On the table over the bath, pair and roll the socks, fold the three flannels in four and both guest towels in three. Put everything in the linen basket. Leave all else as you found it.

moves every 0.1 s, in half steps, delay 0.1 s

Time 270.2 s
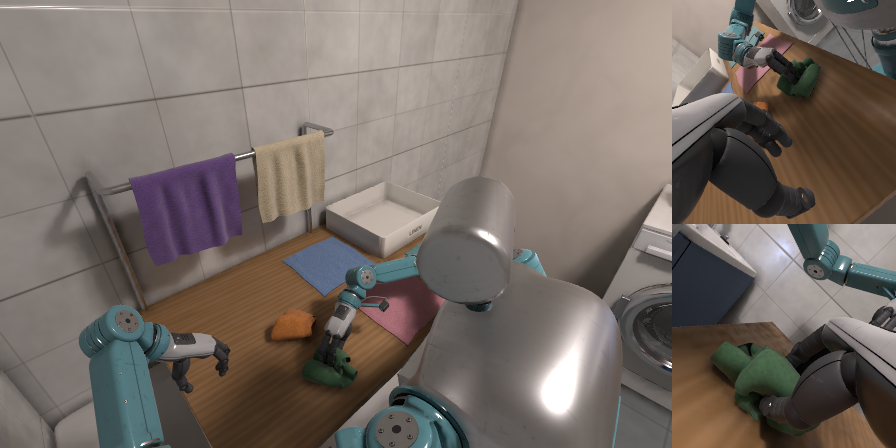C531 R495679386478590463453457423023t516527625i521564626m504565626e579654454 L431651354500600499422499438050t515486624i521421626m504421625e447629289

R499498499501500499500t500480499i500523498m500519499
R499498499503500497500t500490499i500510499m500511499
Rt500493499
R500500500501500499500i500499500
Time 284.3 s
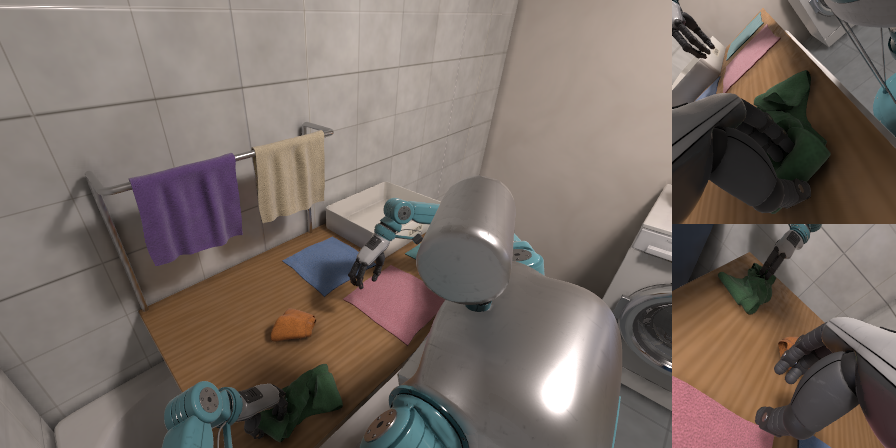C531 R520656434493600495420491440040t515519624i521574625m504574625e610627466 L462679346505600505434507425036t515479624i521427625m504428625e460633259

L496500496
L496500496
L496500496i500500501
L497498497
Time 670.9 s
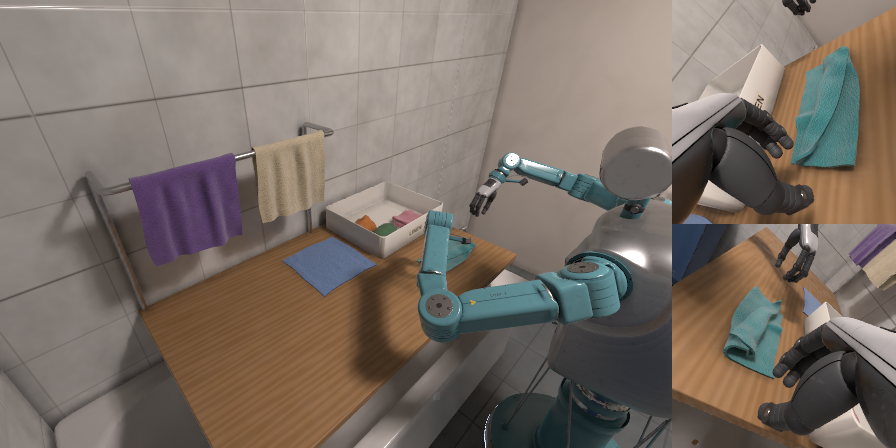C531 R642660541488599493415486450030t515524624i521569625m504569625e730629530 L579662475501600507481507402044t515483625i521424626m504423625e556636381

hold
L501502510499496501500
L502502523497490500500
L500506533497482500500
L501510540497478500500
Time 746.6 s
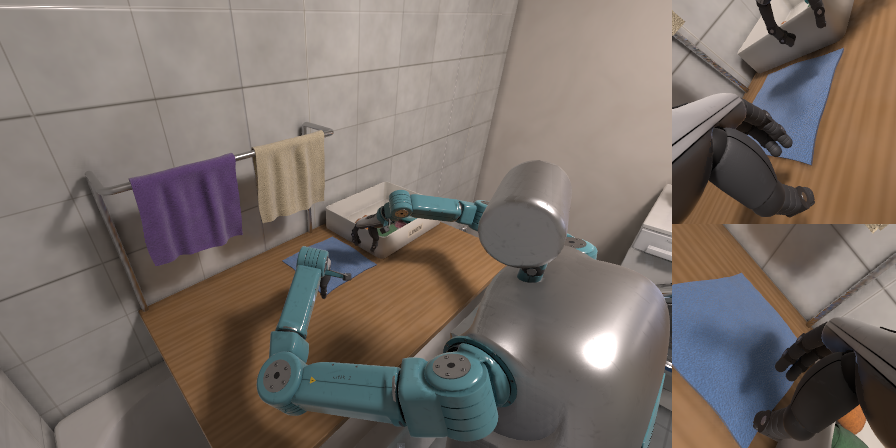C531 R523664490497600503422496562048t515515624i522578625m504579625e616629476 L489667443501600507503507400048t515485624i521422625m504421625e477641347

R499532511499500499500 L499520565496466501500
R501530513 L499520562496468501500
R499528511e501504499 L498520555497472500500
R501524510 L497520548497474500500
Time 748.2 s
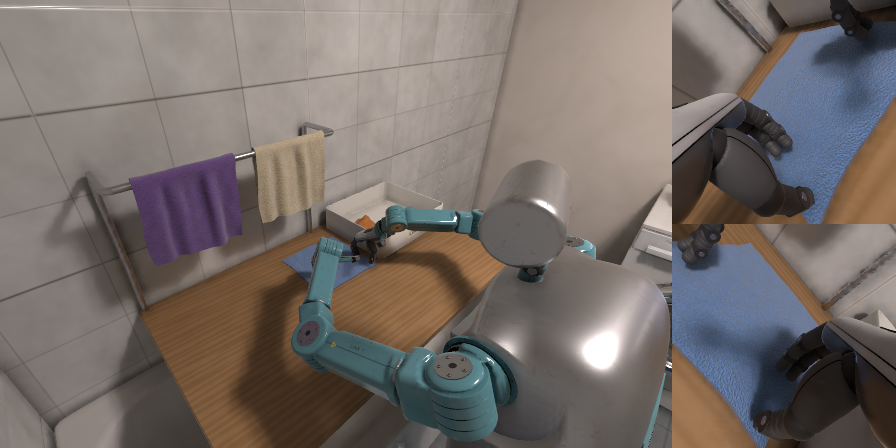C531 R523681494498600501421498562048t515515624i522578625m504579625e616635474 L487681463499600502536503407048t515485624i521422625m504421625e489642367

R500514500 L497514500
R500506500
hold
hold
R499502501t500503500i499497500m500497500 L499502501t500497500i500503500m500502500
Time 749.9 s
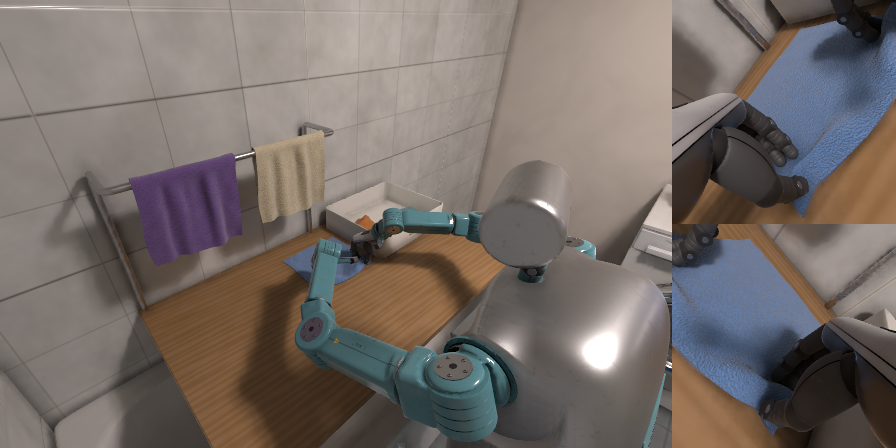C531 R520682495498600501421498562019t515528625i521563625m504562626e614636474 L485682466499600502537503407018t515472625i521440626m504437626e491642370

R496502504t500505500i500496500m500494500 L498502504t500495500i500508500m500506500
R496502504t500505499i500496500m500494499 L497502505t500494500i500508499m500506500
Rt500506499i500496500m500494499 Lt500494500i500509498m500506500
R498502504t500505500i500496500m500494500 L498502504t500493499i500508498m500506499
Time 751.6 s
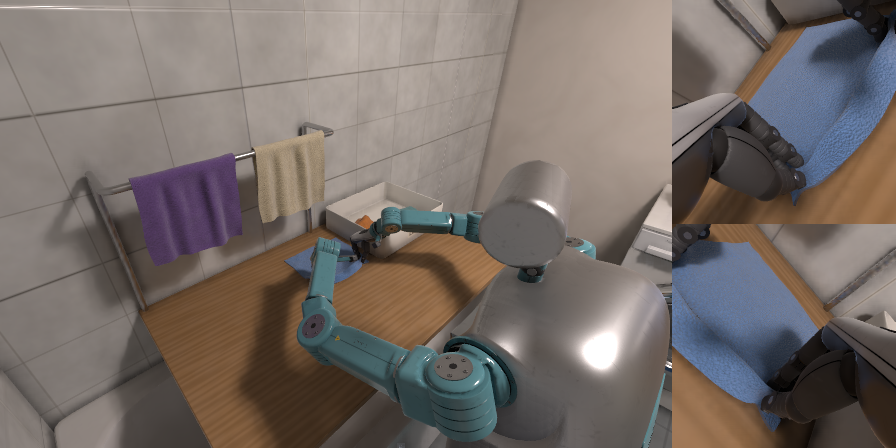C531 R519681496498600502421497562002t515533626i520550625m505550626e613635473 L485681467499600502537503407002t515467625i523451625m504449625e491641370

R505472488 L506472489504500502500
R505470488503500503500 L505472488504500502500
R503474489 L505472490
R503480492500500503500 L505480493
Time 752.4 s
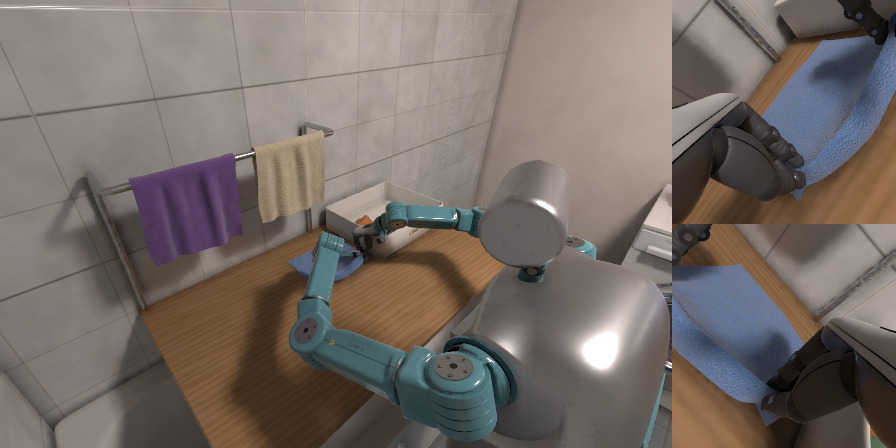C531 R520673493494600504422493562002t515533626i520550625m505550626e616633475 L486673464498600506537506407002t515467625i523451625m504449625e488640367

L503500500503500500500
hold
L500502500500500500500
hold
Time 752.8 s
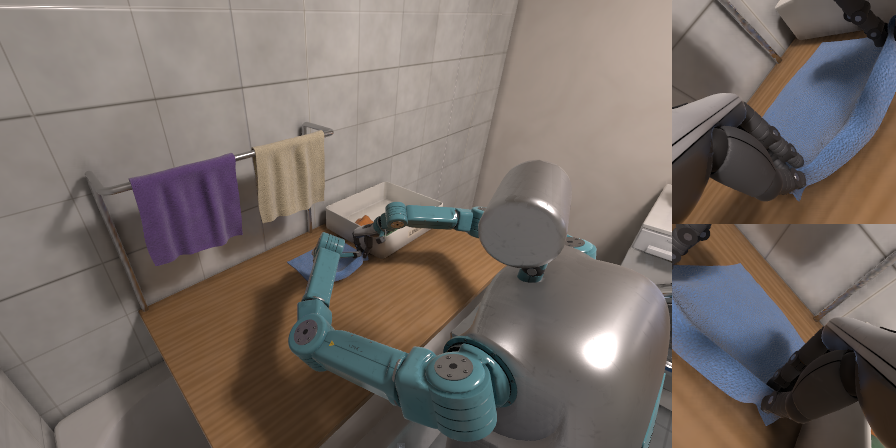C531 R520674493495600504422493562002t515533626i520550625m505550626e616633475 L486674464497600507537507407002t515467625i523451625m504449625e488640367

hold
R501498499 L501498499
R505490490503500500500 L505490490501500501500
R508480482 L507480481501498501500
R513470472503498503500 L512472468501498501500
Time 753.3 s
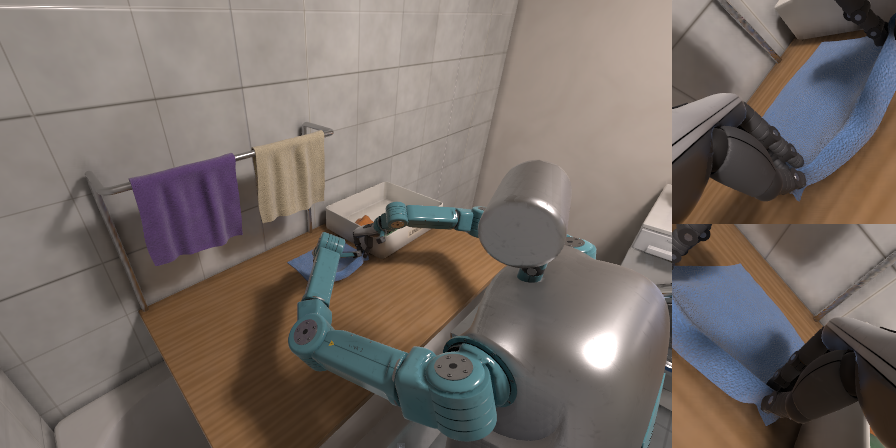C531 R521672492495600505422493562002t515533626i520550625m505550626e616632475 L487672463497600507537508407002t515467625i523451625m504449625e487640365

R516464467503498503500 L516464461503498503500
R520460463504498502500 L519460459503498503500
R521456460504498502500 L521458457503498503500e479486473
R522456459503496503500 L521456454503498503500
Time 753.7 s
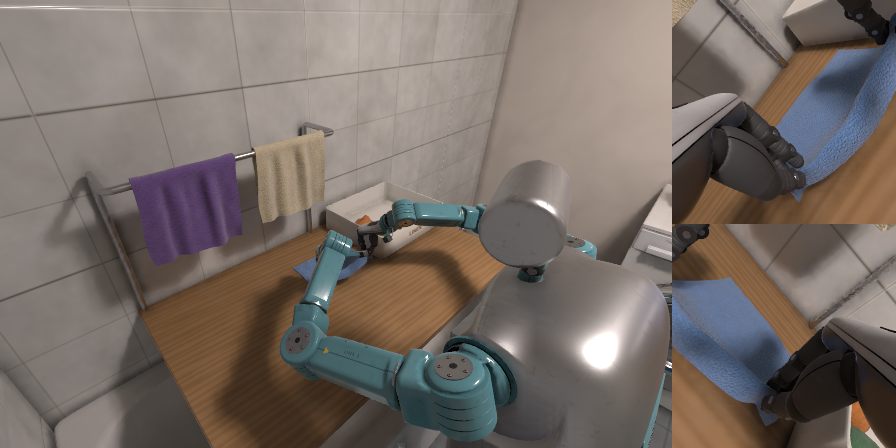C531 R525664484492599507421489560002t515533626i520550625m505550626e620630476 L491664455495599509538511408002t515467625i523451625m504449625e482639359

R522458456503496503500 L522458453501498504500
R524460457 L522458453500498503500
R524460457501498499500e507476505 L522458456500498500500
R522460456 L524460455499498499500
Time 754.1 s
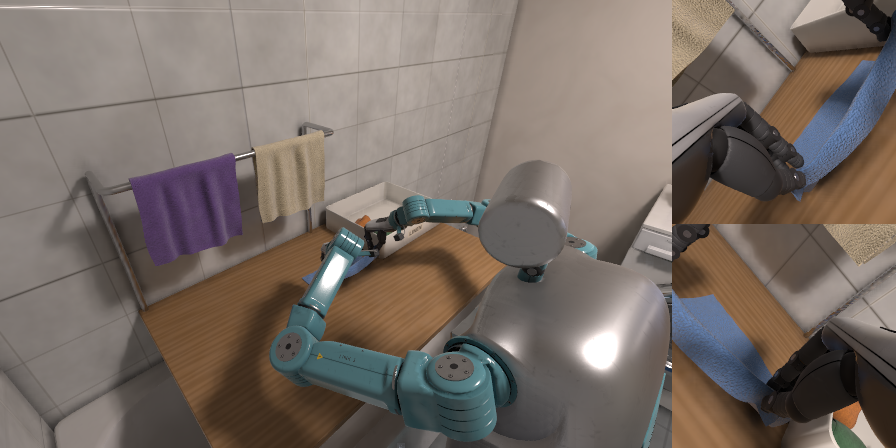C531 R529655475490599509420487559002t515533626i520550625m505550626e623626477 L495655445492599511539513409002t515467625i523451625m504449625e479636355

R525460456499496499500 L524460455499498499500
R525460456 L524460455499498499500
R527460455497498497500 L524462455497498500500
R527460455497496497500 L525462453496498498500
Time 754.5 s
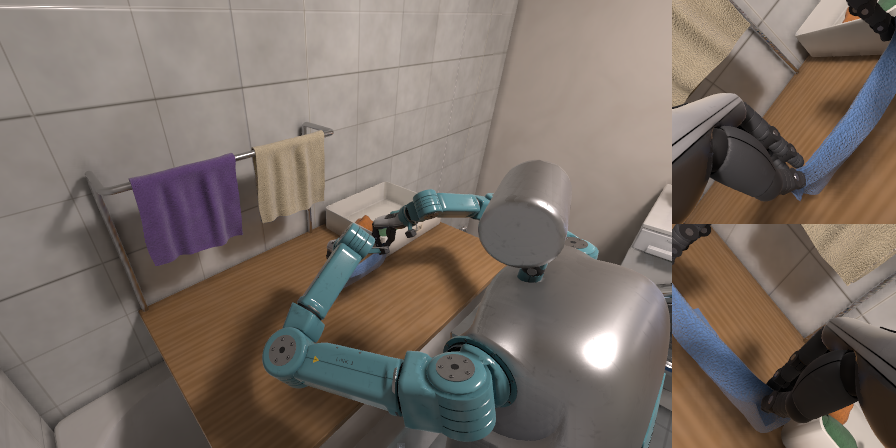C531 R535647466491599509419487557002t516533626i520550625m505550626e623622478 L500646435493599511541513410002t515467625i523451625m504449625e477633352

R527462455 L525462453497498497500
R528462456499498499500 L527460455497498497500e490466495
R528460456499496496500e493468501 L526460458496498498500e486446491
R528460456495498494500e490464498 L526460458495498497500e487432488
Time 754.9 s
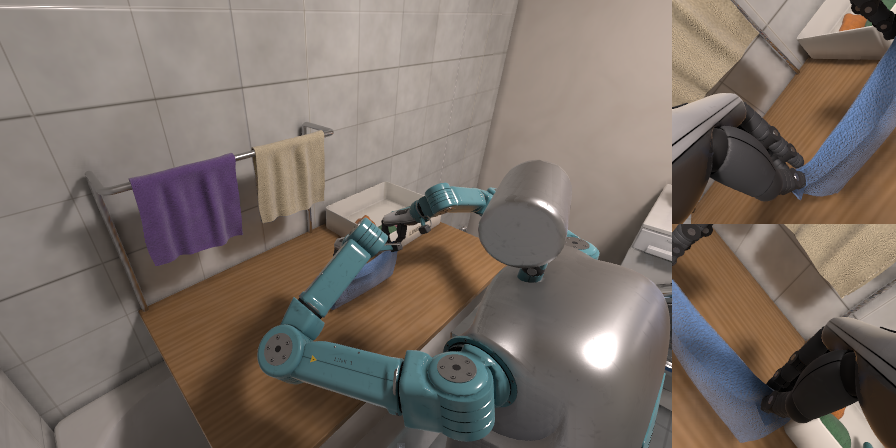C531 R541638456492599507417489555002t516533626i520550625m505550626e622616478 L506638425494599509542511410002t515467625i523451625m504449625e475626351

R528460459491500492500 L528460459492498494500e491430487
R526466463492500491500 L526464463489498491500e495436488
R523470469492500491500e495466497 L523470469491498492500e498448491
R517476477493500493500e500466497 L517478477493498493500e499460493
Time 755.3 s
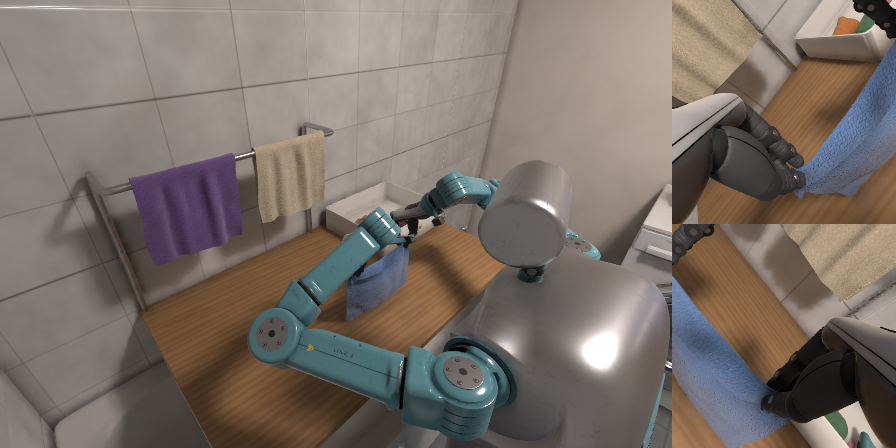C531 R547630447497600503417496555002t516533626i520550625m505550626e620609477 L512630416498600503544504410002t515467625i523451625m504449625e473612348

R511482485496500496500e503472497 L512484484e500472494
R506492492e504486499 L506490492497500497500e500484497
Le501492499
hold
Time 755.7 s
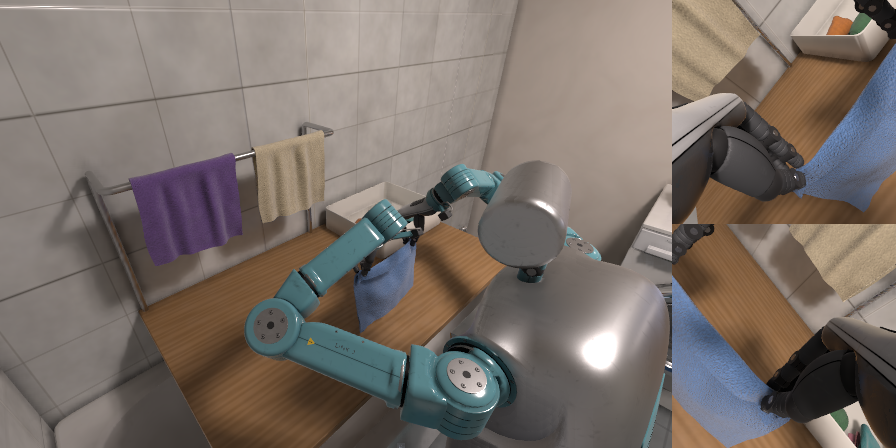C531 R549627444499600500417500555002t516533626i520550625m505550626e621605477 L514627413501600501545500411002t515467625i523451625m504449625e473608347

hold
hold
hold
hold
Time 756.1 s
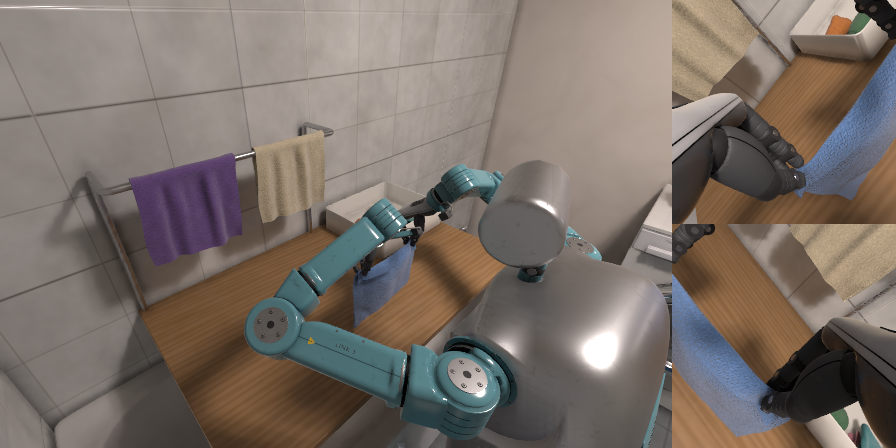C531 R549627444499600500417500555002t516533626i520550625m505550626e621605477 L514627413501600501545500411002t515467625i523451625m504449625e473608347

hold
hold
hold
hold
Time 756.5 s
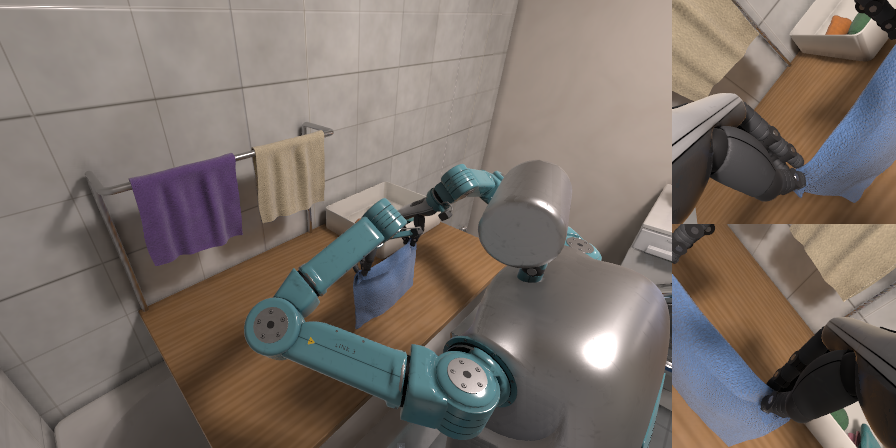C531 R549627444499600500417500555002t516533626i520550625m505550626e621605477 L514627413501600501545500411002t515467625i523451625m504449625e473608347

hold
hold
hold
hold
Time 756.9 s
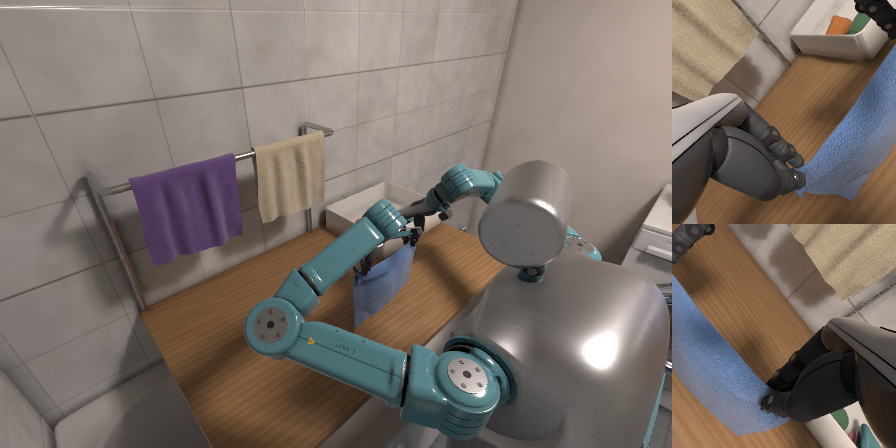C531 R549627444499600500417500555002t516533626i520550625m505550626e621605477 L514627413501600501545500411002t515467625i523451625m504449625e473608347

hold
hold
hold
hold
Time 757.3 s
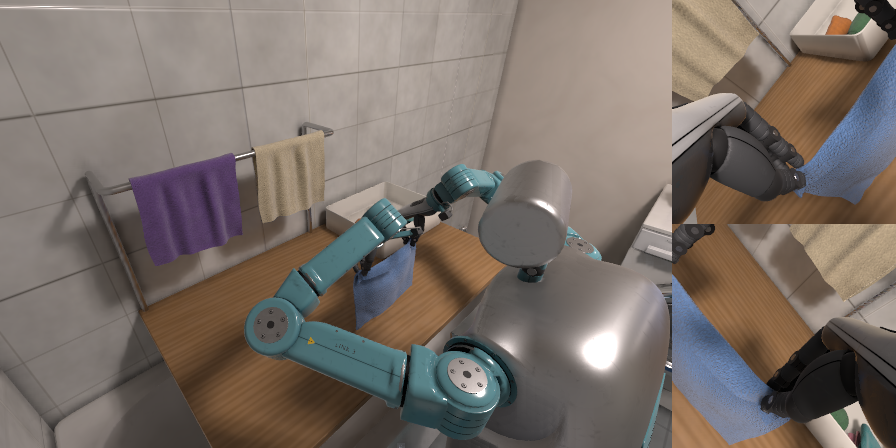C531 R549627444499600500417500555002t516533626i520550625m505550626e621605477 L514627413501600501545500411002t515467625i523451625m504449625e473608347

hold
hold
hold
hold
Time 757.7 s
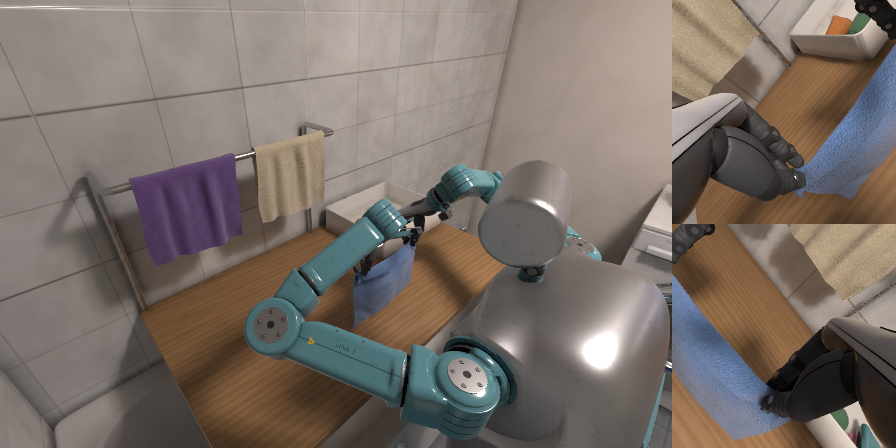C531 R549627444499600500417500555002t516533626i520550625m505550626e621605477 L514627413501600501545500411002t515467625i523451625m504449625e473608347

hold
hold
hold
R496508504497500500500 L497508503499500499500
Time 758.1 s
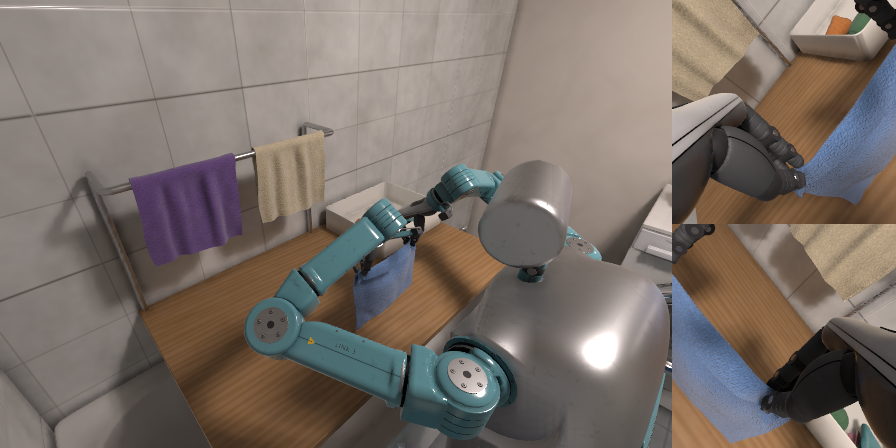C531 R549627444499600500417500555002t516533626i520550625m505550626e621605477 L514627413501600501545500411002t515467625i523451625m504449625e473608347

R494516508496500498500 L493518507496500498500e499500496
R489526515496500496500 L488526513495500497500e498496491
R486532518495500494500 L485530516496500496500e498502491
R482534519495500494500 L482534519496500496500
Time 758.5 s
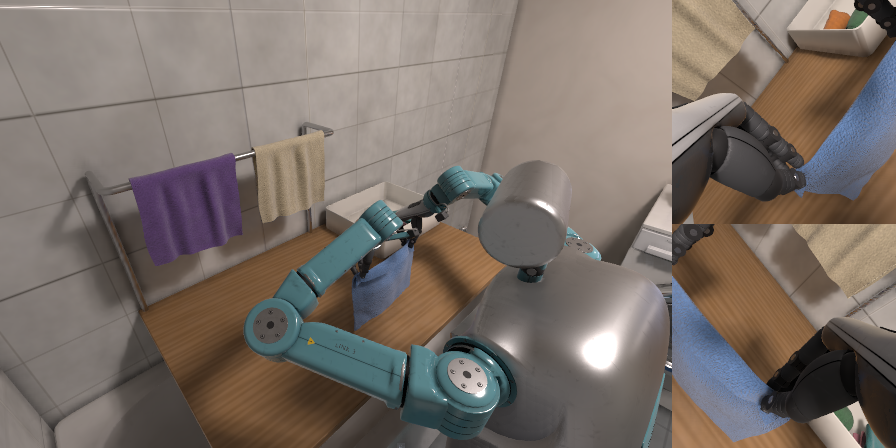C531 R547631446501600497417503555002t516533626i520550625m505549626e621609477 L513631415503600498545497411002t515467625i523451625m504449625e473609346

R479534521493500495500 L479534521495500494500
R479532524493500495500 L479532524495500494500
R479530524496500496500 L477532526495500494500i498508497
R479530524496500496500 L477530526496500496500
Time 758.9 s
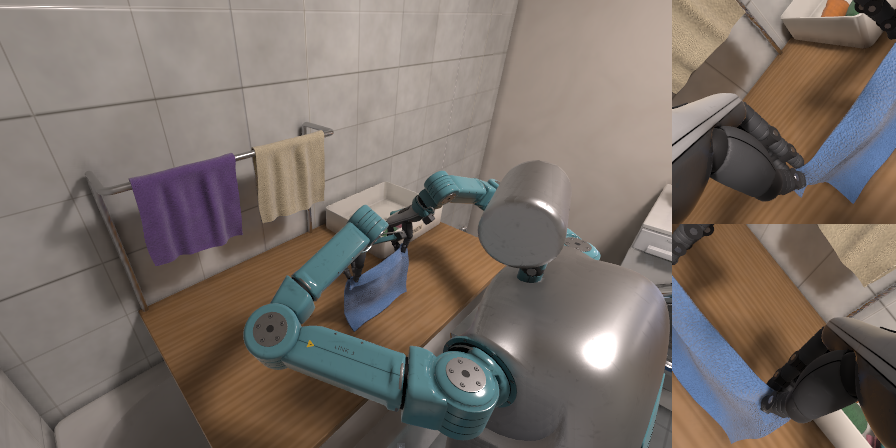C531 R543639451506600492417509555002t516532626i520550625m505549626e620613478 L508639420507600494545491411002t515467625i523452625m504449625e473613347

R477530526495500497500 L477530526496500496500
R477530526495500497500 L477530526495500497500
R477530526497500497500 L477530526496500498500
R477530526497500497500 L476528524499500499500
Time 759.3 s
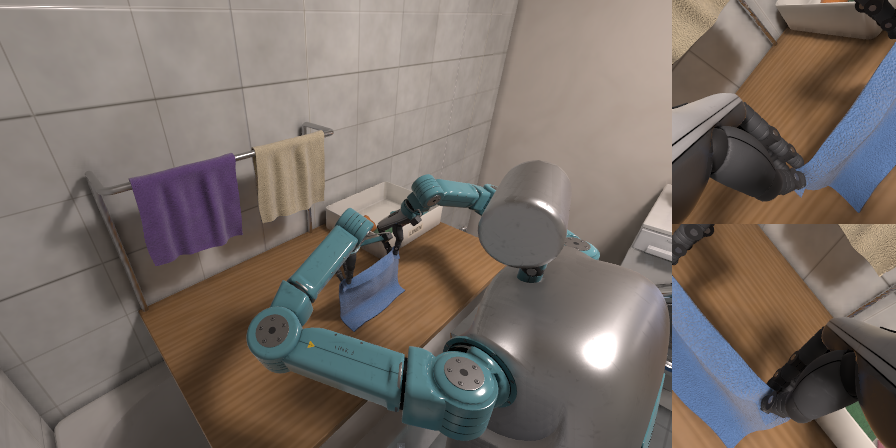C531 R538645456509599488417514554002t516532626i520550625m505549626e618617477 L504645425510599489544486411002t515467625i522452625m504449625e473617349

R477528526 L476528524499500499500
R477528526499500499500 L477530526499500499500
R477528526 L477530526499500499500
R477530526499500499500 L476530524
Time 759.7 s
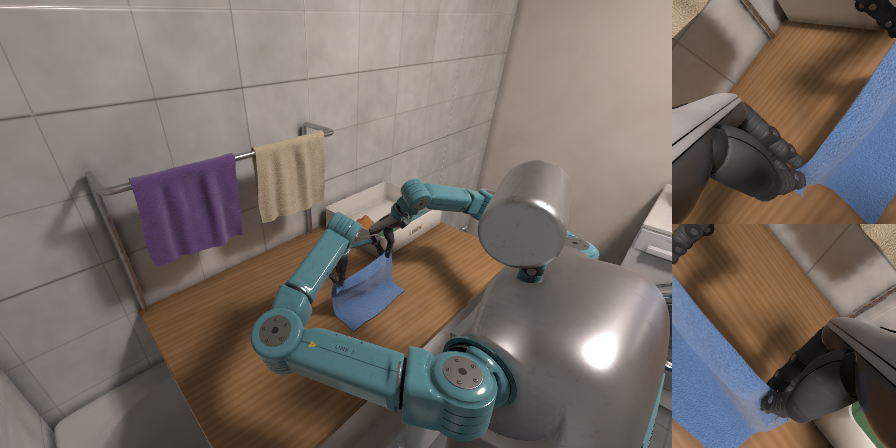C531 R533651462510599487417516554002t516532626i520550625m505549626e616620477 L499651431511599488544484412002t515467625i522452625m504449625e474620351

R477530526 L477528526
R479528524501500501500 L477528526
R479528524503500503500 L479528524501500501500
R482526522503500503500 L480526520503500503500
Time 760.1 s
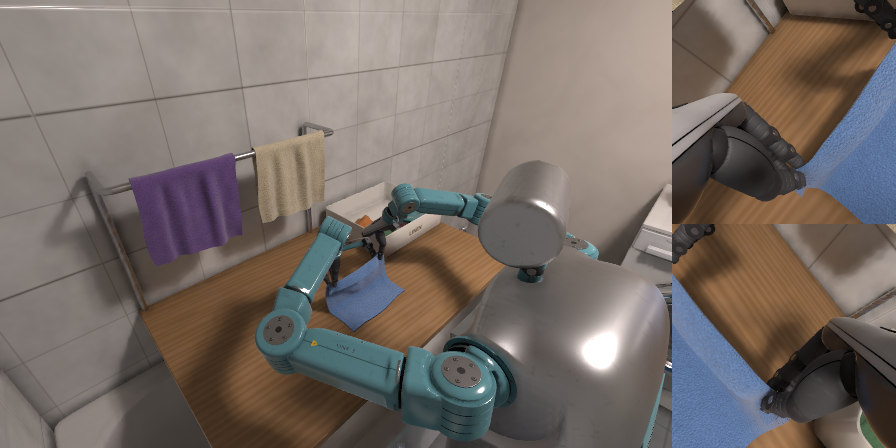C531 R529657467510599487417516554002t516532626i520550625m505549626e613623476 L494657436512599488544484412002t514467625i522452625m504449625e476623353

R482522519503500503500 L482522519
R486516515e496502498 L486516515504500502500
R491512511501500501500e497498500 L491512511
L496506504
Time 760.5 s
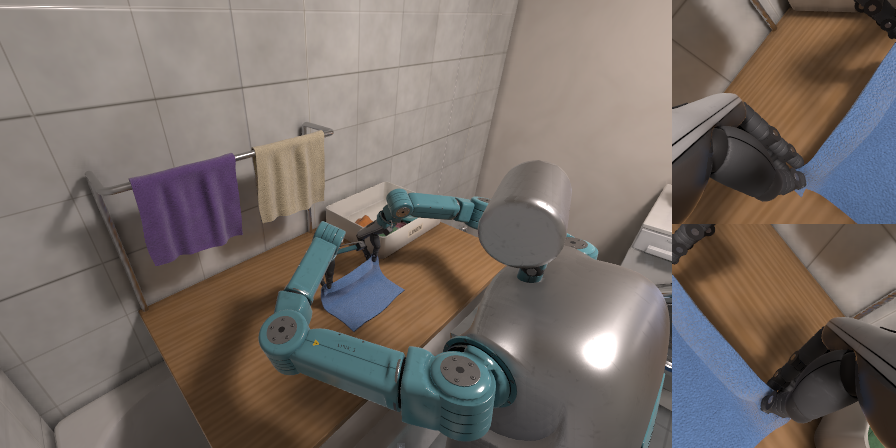C531 R525662471509599488417514554002t516532626i520550625m505549626e612624475 L490662440510599490544486411002t515467625i522452625m504449625e476625354

hold
R500500500
hold
R501500499501500501500
R507500496505500503500 L506500495504500504500
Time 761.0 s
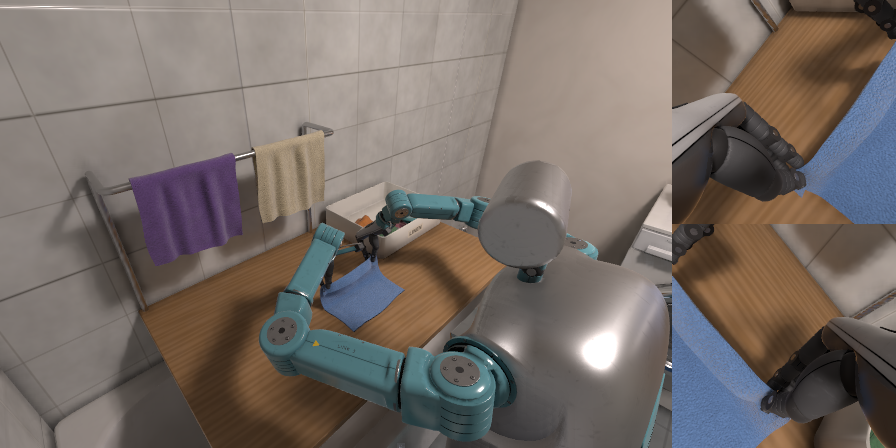C531 R525662471509599489417513554002t516532626i520550625m505549626e613624475 L490662440510599490544487411002t515467625i522452625m504449625e476625354

R515500492508500506500 L513500491508500509500
R522502486512500511500 L522502486513500512500
R528504483516500515500 L528504483516500515500
R529506482516500515500 L531506480516500515500
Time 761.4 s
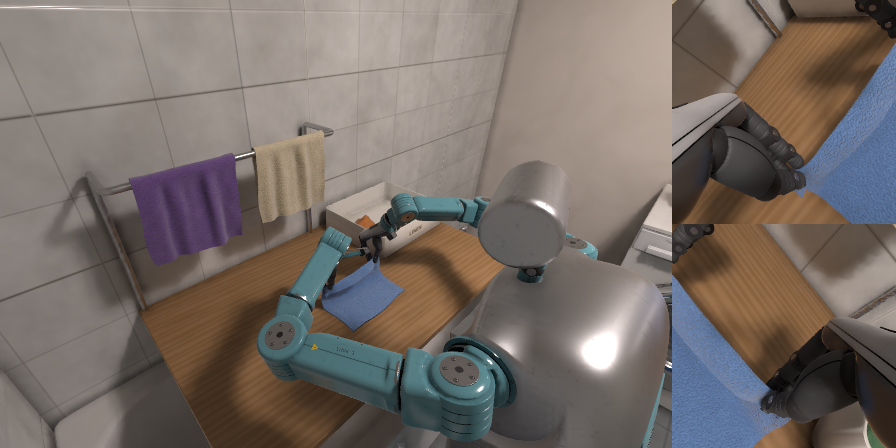C531 R528663469502600496417504555002t516533626i520550625m505549626e619626477 L493663438503600498545497411002t515467625i522451625m504449625e475627350

R529510482515500514500 L528510480515500514500
R527516482513500512500 L527516482513500512500
R524520481512500511500 L525522483511500509500
R522524483511500509500i500494497 L522524486511500509500
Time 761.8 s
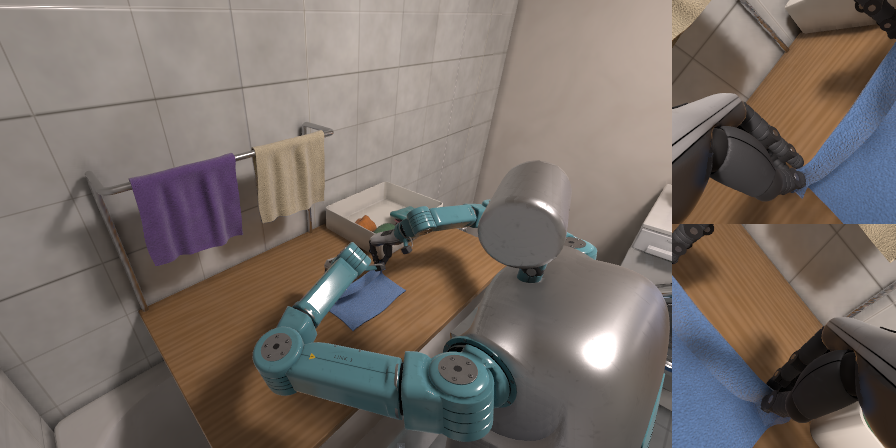C531 R534665466492599507417489555002t516533626i520551626m505550626e626630477 L499665435493599509544511411002t515467625i522451625m504449625e474631346

R522526486509500508500 L521526484511500509500
R519528485508498506500 L519526485508500506500
R519528485507500505500 L518528487505500506500
R518528487504500504500 L516528488504500504500
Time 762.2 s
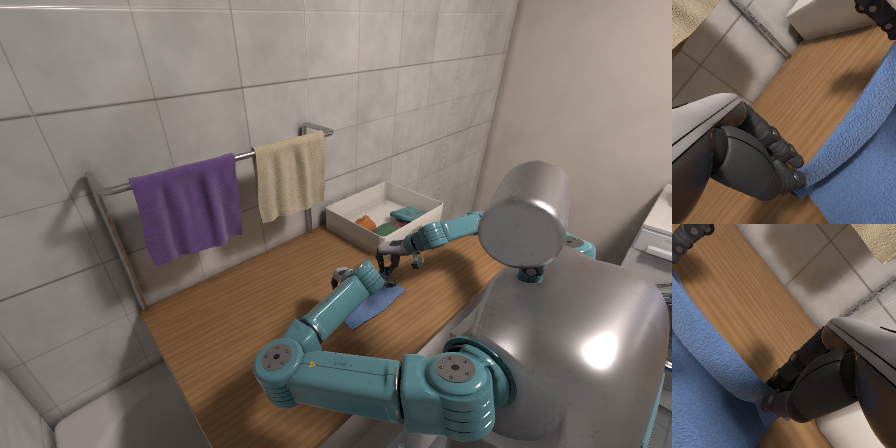C531 R538671463486598514418481553002t516533626i521550626m505550626e630634477 L503670432488598516544520412001t515467625i522451625m504449625e475636344

R516528488503500503500 L518528487503500503500
R513526491503500503500 L513526488
R510522491e509508498 L510524491501500501500
R507518493e506504497 L507518493501500501500
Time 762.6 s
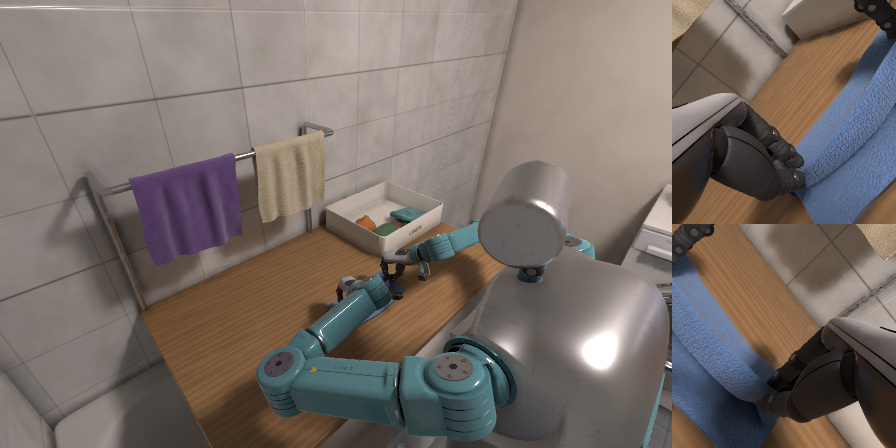C531 R541676460484597517418477553002t516533626i521550626m505550626e633638476 L506676429485597518543522413001t515467625i522451625m504449625e476640343

R504512496501500501500e504504499 L504512496501500501500
R503508497 L501506499
L501504499
hold
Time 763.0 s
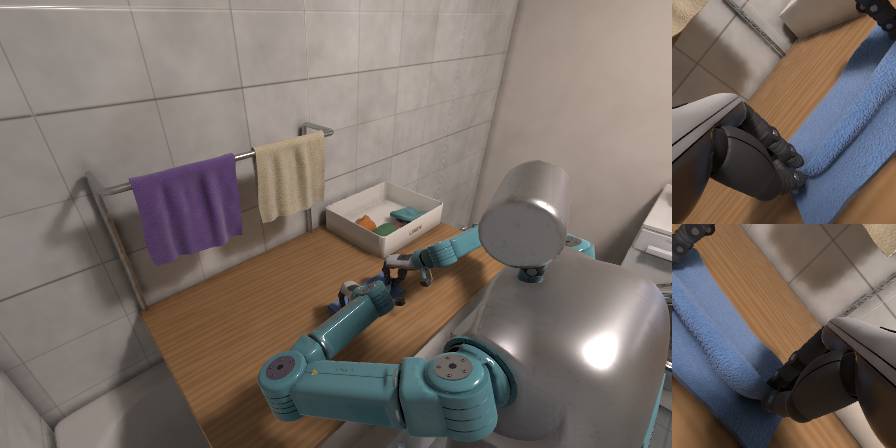C531 R542679459483597517419476553002t516533626i521550626m505550626e634638476 L507678429485597518543523413001t515467625i522451625m504449625e476641343

L500502500
Rt500516496 Li498508497
R501498499t500509497i500501499m499501499 L501498499t501493498i499501499m500497500
R503496497501500501500t499497499i500514502m499514500 L503496497501500501500t501504499i500485502m500486501
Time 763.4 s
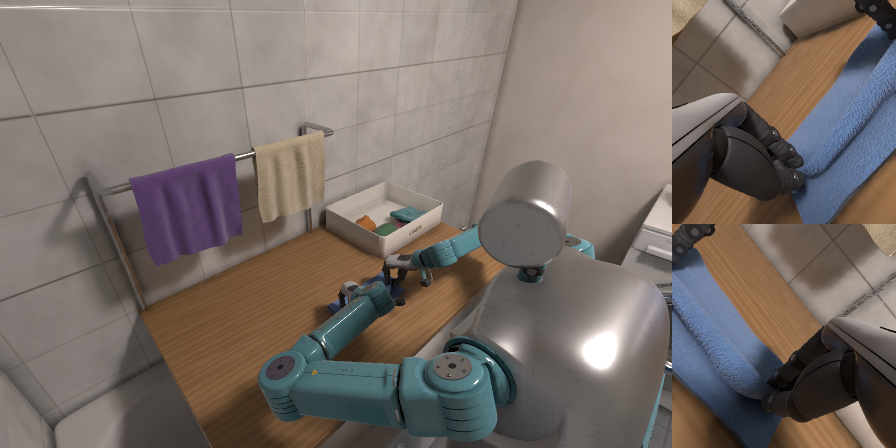C531 R542678459483597517418476553003t516533626i521551626m504551626e634638476 L507678428485597518543523413002t514467625i522451625m504448625e476641343

R503494497t499489499i500516500m500518499 L503494497t501511500i500478501m500485500
R504494496t500487499i500521500m500516499 L502496496501500501500t501513500i499477500m500484500
R504494496503500500500t500491499i500517498m500511499 L502494496t500509500i499485499m500490500
R504494496t500496500i500508499 L504494496501500501500i500494498
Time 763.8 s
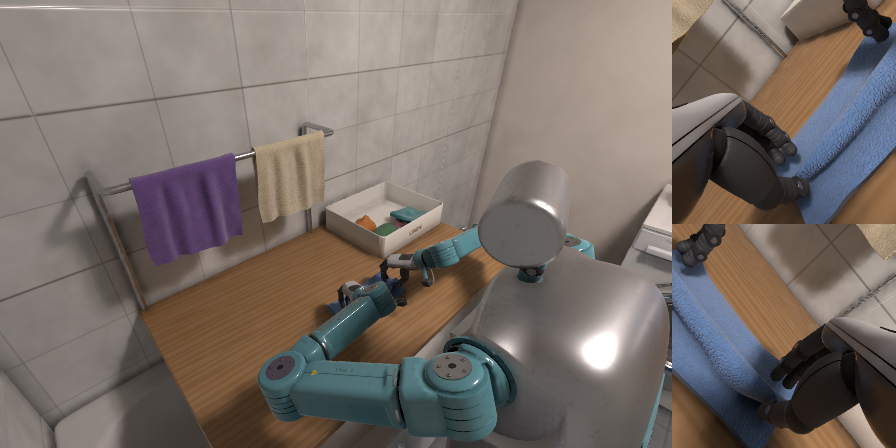C531 R543677459482597519419475553034t515522624i521571626m504570625e634638476 L508677428484597519543525413034t515478624i521428626m504430625e476641343

R503496495501500501500t500499500i500501499 L504494496t500501500
R503496497 L504494496501500501500i500501499
R503496497501500501500 L503494497501500501500
R503494497 L503494497501500501500
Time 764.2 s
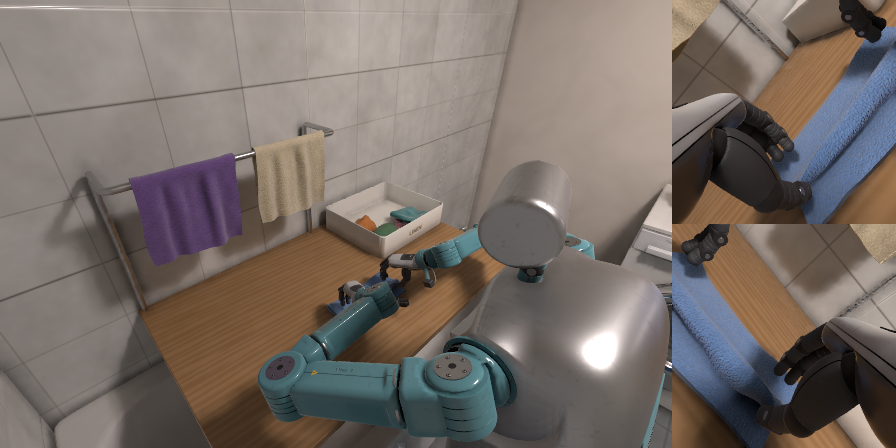C531 R543676458481596519419474552037t515521624i521572625m504573625e634638476 L509676427483596520543526413036t515479624i521428625m504428625e476641343

R503496497
hold
hold
hold
R506488500499500499500t500495500i500505500m500505500 L500488494499500499500e496484498
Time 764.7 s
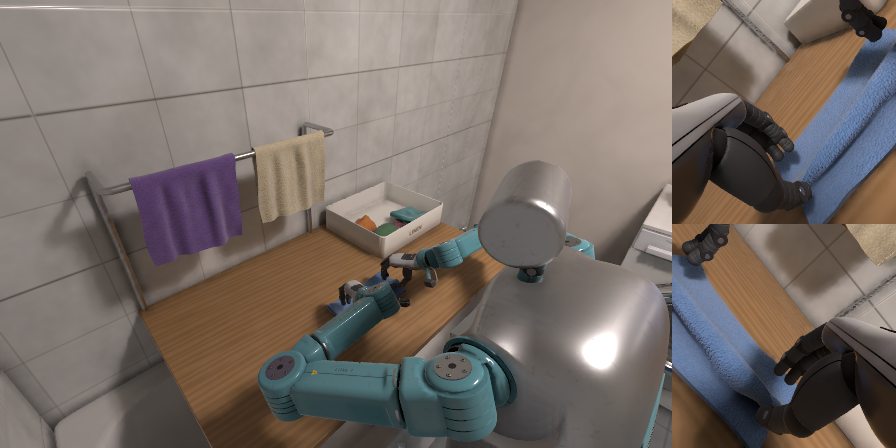C531 R544676457481596520419474552037t515521624i521572625m504573625e634638476 L509676427482596521542526413036t515479624i521428625m504428625e476641343

R511472501496500496500 L499474490496500496500
R517458504492500494500i500504500 L495458486493500493500
R518452505491498492500 L491452481491502492500
R516460509492490491500 L486458478492510494500
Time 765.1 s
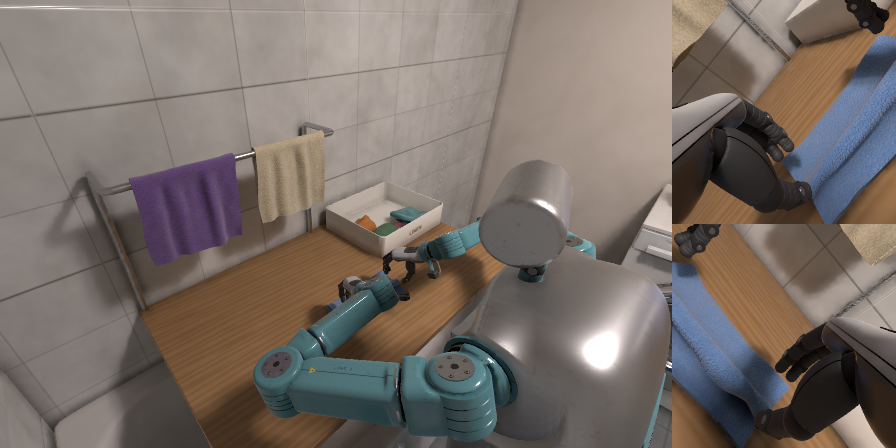C531 R547668458485598515418479553046t515516624i521577625m504577625e637632477 L508668423487598516543521412036t515479624i521428625m504428625e474635341

R515476514492482491500 L479470476493520493500
R511488515493476493500 L473482479496528496500
R506494516496470496500 L468488483499532499500
R502498517496468496500 L466490483500532497500
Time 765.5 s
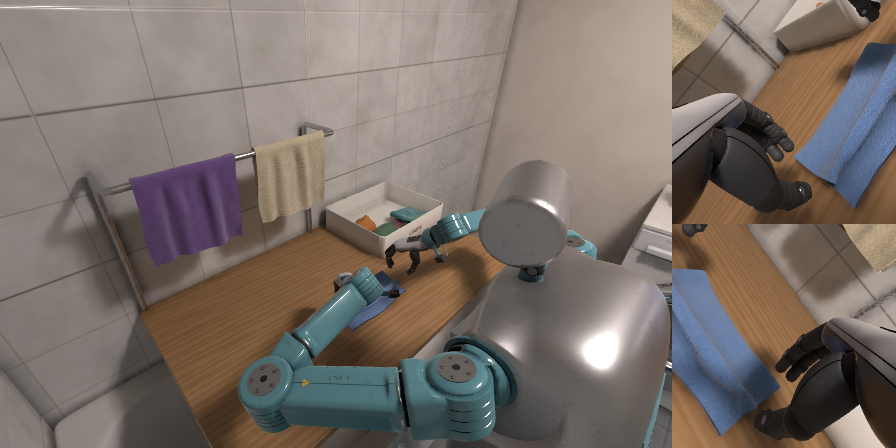C531 R549664461488599508409486539046t515516624i521577625m504578625e644628477 L503663419492599515526517405036t515479624i521428625m504428625e470630329

R501498516496470496500 L463492482500534497500
R499498517499470496500 L461494484500534497500
R499498517499468496500 L458496484500534497500
R498498515496468496500 L458496484501534499500
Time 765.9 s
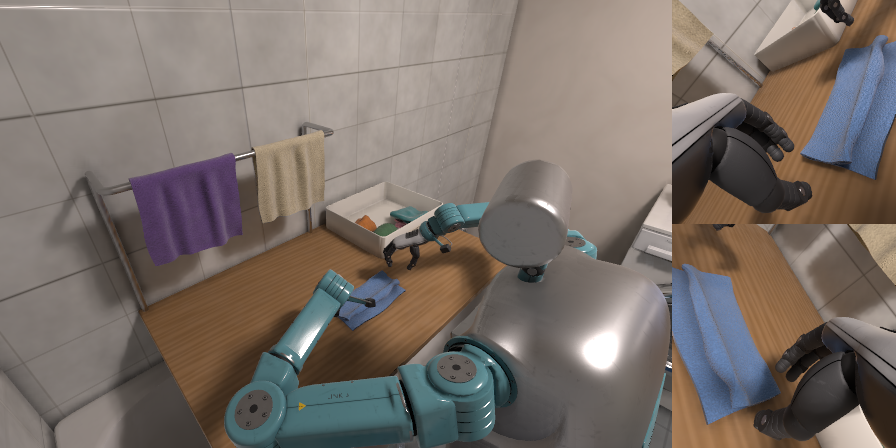C531 R550664464491599504402490517046t515516624i521577625m504578625e648626477 L495662415498599516502516401036t515479624i521428625m504428625e470626316

R498498513496470496500 L458496484501534499500
R498500510497470497500e499490501 L461498481500532497500
R498500510497468497500 L463500480500532497500
R498500507499468499500 L467500478501532499500
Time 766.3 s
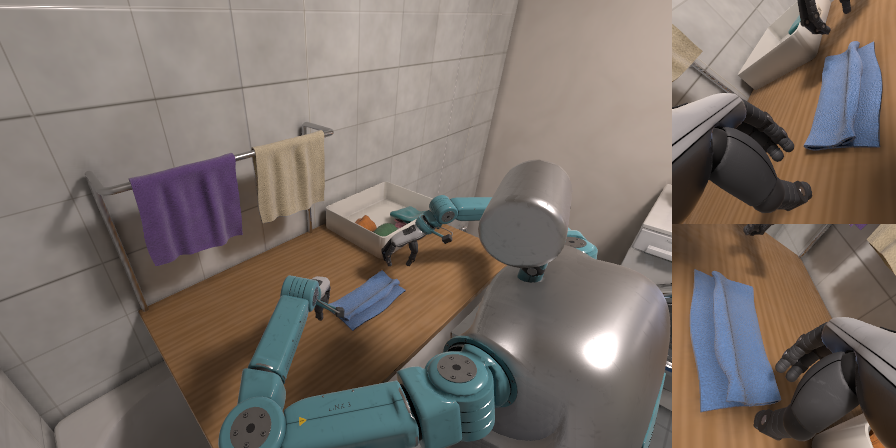C531 R549664466493600500400493494046t515516624i521577625m504578625e648624477 L487661411504598517478517404036t515479624i521428625m504428625e471625310

R498500504501466499500 L467500478501530499500
R500502506501466499500 L469500477501530499500
R500502506500466497500 L467502476503530500500
R498502504500466497500 L467502476503530500500e500500500
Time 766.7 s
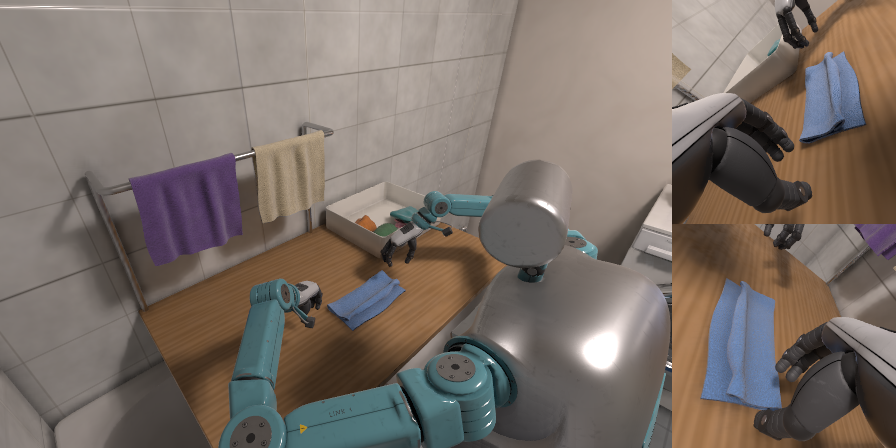C531 R549664467494600498405494469046t515516624i521577625m504578625e645625478 L480661407509598517458519411036t515479624i521428625m504428625e471626308

R498502504501466499500 L467500476501530499500
R498502504501466499500 L469500474501530499500
R500504503500468497500 L469500474501530499500
R500504503501470499500 L473500476501526499500
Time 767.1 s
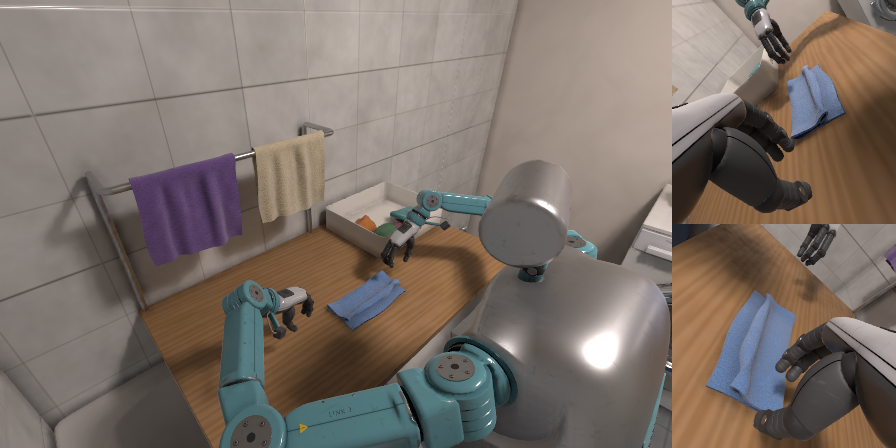C531 R549664468496600497416495447046t515516624i521577625m504578625e640626478 L473661401514598517440522423036t515479624i521428625m504428625e471627310

R500502503501474499500 L476502479501522499500
R500502500501480499500 L483500483501518501500
R500502500501486499500 L488500489500512500500
L495500494500506500500
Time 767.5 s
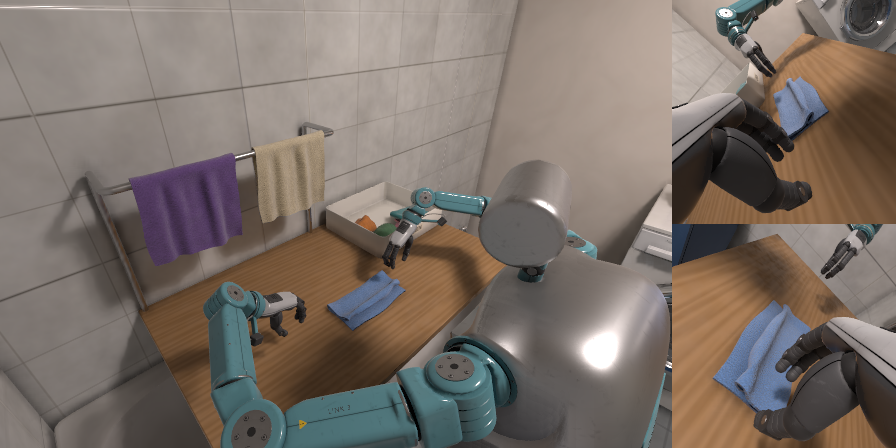C531 R549665468497600498425496434046t515516624i521577625m504578625e636627478 L469661397516597516430523432036t515479624i521428625m504428625e471627312

hold
hold
hold
R495500494500508500500
R492500485500514500500
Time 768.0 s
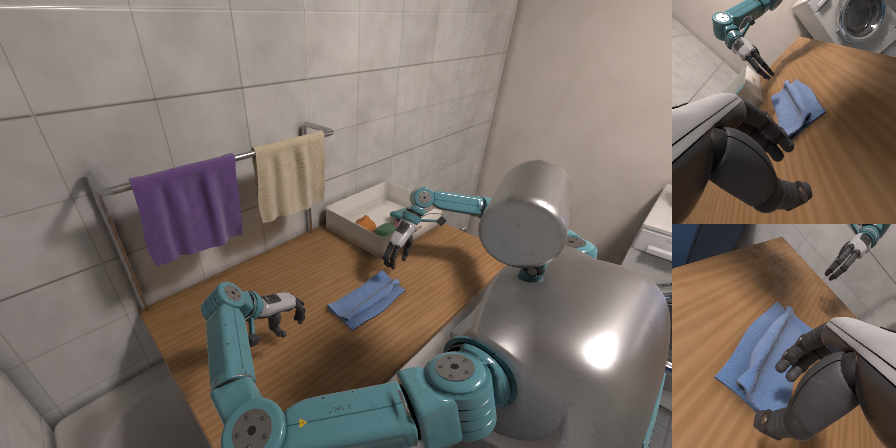C531 R549665468497600498425497434046t515516624i521577625m504578625e636627478 L469661397516597516429523433036t515479624i521428625m504428625e471627312

R490500480500522500500e510492502
R487500477500528500500e513490502
R486500475500532500500e508492500
R486500472500532500500e506492500
